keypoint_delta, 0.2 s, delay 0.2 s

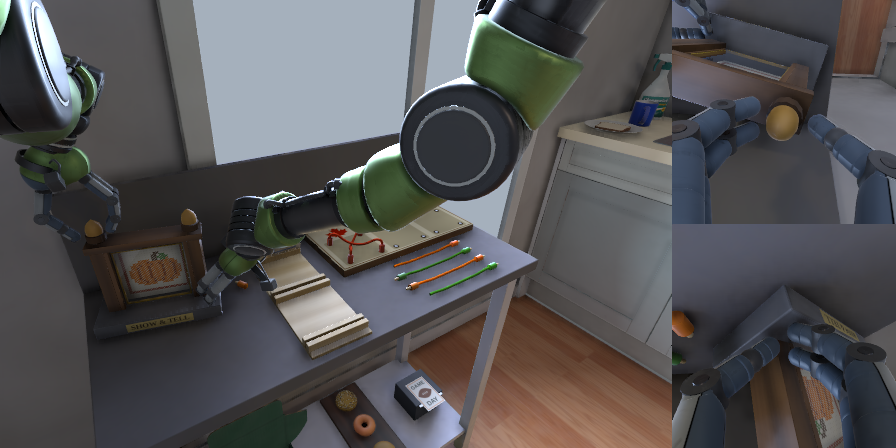R -233 472 591, -61 79 9, -35 -17 -92, 6, tips 0 -12 145, 12 12 146, -12 11 146. L -414 324 572, 15 99 8, -88 17 -44, 40, tips 0 29 145, 12 -28 146, -12 -28 146. Base. Camera 518, 0 48 88, 100 -1 0

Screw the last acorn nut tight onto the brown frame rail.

R501507498503502506500501498t500500500i500507504m500500500 L519500489516499491412501547t500500500i500501500m500500500 B500500500
